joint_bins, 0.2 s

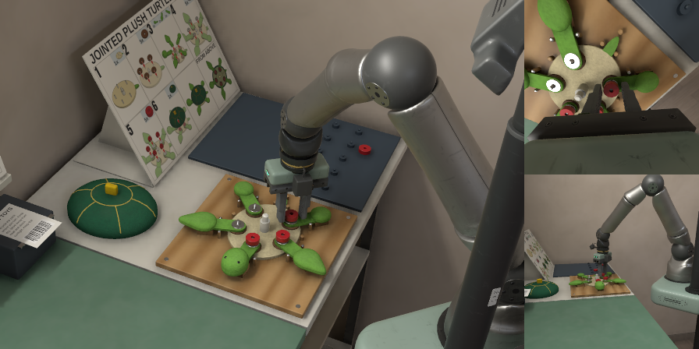R joints -65 31 -48 120 34 42 0, 428 184 37, 1 0 -100, -9 -100 0, 33. Torso joints 453. Base. Camera -707 787 1104, 72 -34 -61, -38 -92 6

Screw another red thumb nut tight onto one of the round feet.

142 122 146 128 112 123 57 77 128 128 128 128
